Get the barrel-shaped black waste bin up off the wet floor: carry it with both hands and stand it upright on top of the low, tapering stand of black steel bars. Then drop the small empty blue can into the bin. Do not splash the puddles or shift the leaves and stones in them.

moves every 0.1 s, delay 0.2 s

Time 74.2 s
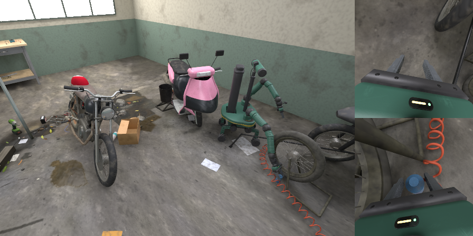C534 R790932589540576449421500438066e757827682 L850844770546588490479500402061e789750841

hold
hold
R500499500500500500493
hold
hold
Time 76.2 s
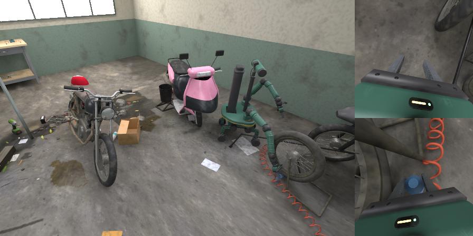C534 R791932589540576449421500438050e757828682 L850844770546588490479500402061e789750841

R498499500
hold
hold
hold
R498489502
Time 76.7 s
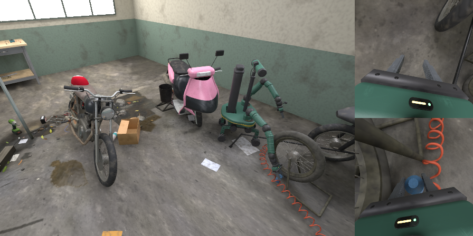C534 R790932589540576449421500438050e757828682 L850844770546588490479500402061e789750841

R497478504
R497468504e506468500
R496464505e507465503
R488460507500502502500
R479457510500504503500
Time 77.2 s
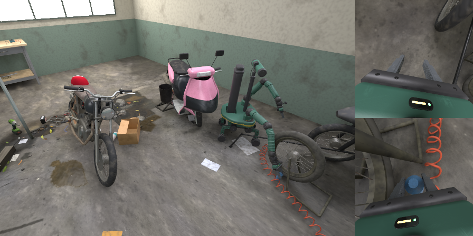C534 R789922591540576449421499438050e759815682 L850844770546588490479500402061e789750841

R470458512500506505500
R464461514500508507500
R462463516500508508500
R462463518500508509500
R463462520500509509500e504461522
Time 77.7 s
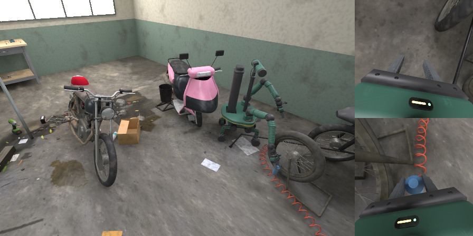C534 R773901597526579444415491448050e760789688 L850844770546588490479500402061e789751841

R466462523500509508500e503462524
R468462525500508508500e499463525
R469462527501508508500e495464527
R472462530501508508500e490464530
R474463533500508507500e479463530
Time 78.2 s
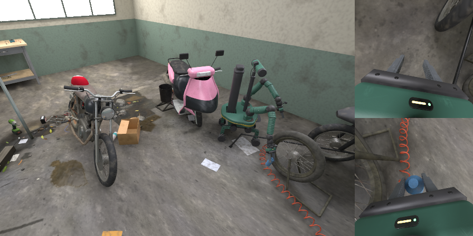C534 R755881609505581442411478461050e760768702 L850844770546588491479500402061e790750841

R478464536500508507500e465462530
R482465538500507507500e462465532
R486465541500506507500e471471537
R490466542500506506500
R495468544501506505500
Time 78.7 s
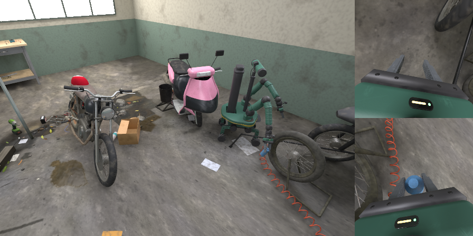C534 R744862628488580442410467473050e746749720 L850844770546588491479500402061e790751841

R500469544501505505500
R505471545501504504500
R510473546501503503500
R515475545502502502500
R519478544
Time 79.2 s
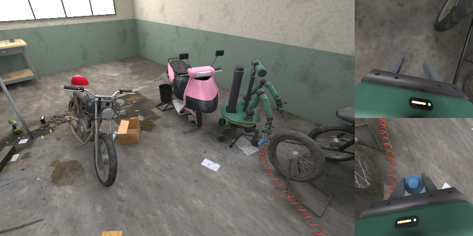C534 R746847652478579443410460480050e737741744 L850844770546588491479500402061e790751841

R524481544
R528482543502500500500
R532485540502499499500
R536487538502498498500
R539489536502497497500
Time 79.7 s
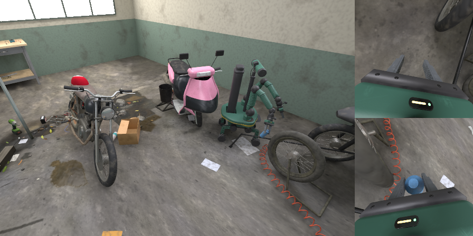C534 R761837676478580445411461479050e728740759 L850844770546588490479500402061e790751841

R542491534502497497500
R546494531502496496500
R548497528502495495500
R550498525502494494500
R552500523502493493500
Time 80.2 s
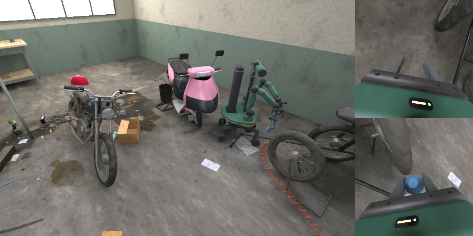C534 R784834693487583446410467471050e730740759 L850844770546588490479500402061e790751841

R554501519502493493500
R554503516502492493500
R555505512502492492500
R556506509502491491500
R556507506502491491500
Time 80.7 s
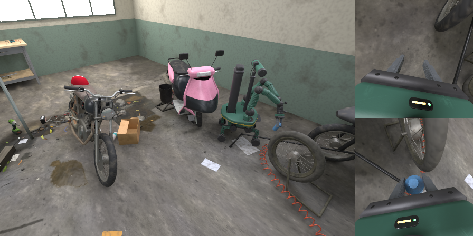C534 R809836701502586448411478459050e741741752 L850844770546588490479500402061e789751841

R556507503502491490500
R556508500502490490500
R555509497502490490500
R552509495502491490500e525511481
R544508495501492491500
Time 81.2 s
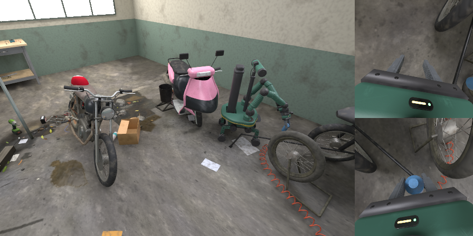C534 R839842702523586454417493445050e755745744 L850844770546588490479500402061e789750841

R527504497
R510499499500498497500
R502497500500499499500
hold
hold
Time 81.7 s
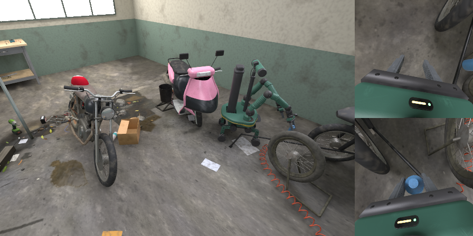C534 R851844700534584458421500438050e761747739 L850844770546588490479500402061e789750841

hold
B500505498
B501513494
B503523491
B504532487
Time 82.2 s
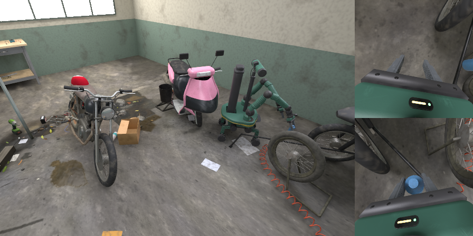C534 R851845701533584458421500439050e761747741 L851844771546588490478500402061e790750843

B504540483
B505547481
B506553478
B507558476
B507562474
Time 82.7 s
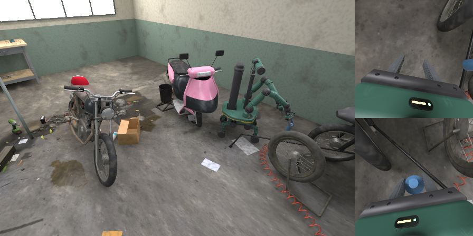C534 R851845718530584455416500445050e765747762 L857844787545588487471500404061e800750861

B508565473
B508566472
B508566472
B508565473
B507562474
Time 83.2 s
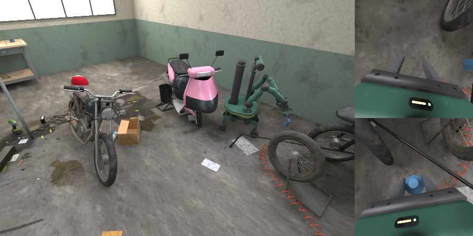C534 R854844738525584452411500453050e772747792 L866844806543588482462500407061e818750887

B507558476
B506553478
B505548480
B504541483
B504532487
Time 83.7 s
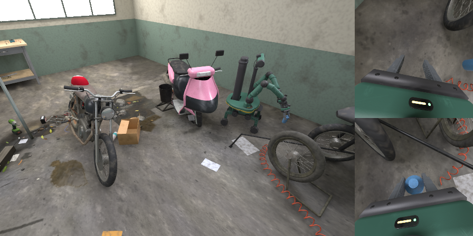C534 R858844756521584450408500462050e782747818 L876844823542588478454500411061e836750908

B503523490
B501515494
B500506497
B497504498
B492509496
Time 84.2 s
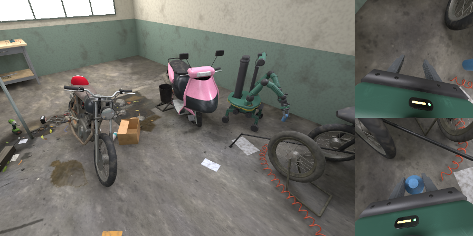C534 R860844763519584449406500465050e786747827 L880844830541588477451500413061e843750915

B485516492
B480523488
B475529485
B470534482
B465539480
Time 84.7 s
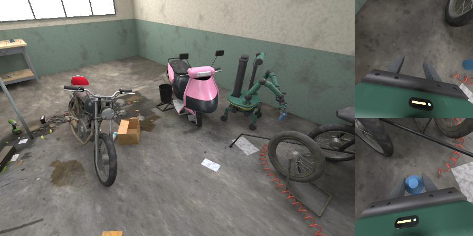C534 R850845775517584449405500469050e780747840 L873845840540588475447500415061e841750926

B462543478
B460546476
B458549475
B456551475
B455551474
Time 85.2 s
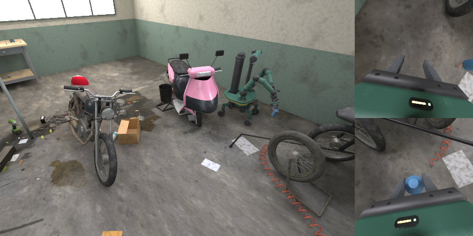C534 R832845802512584447403500478050e769747871 L861844865537588472440500420061e837750952

B456550474
B457549474
B459548475
B461545477
B464541480
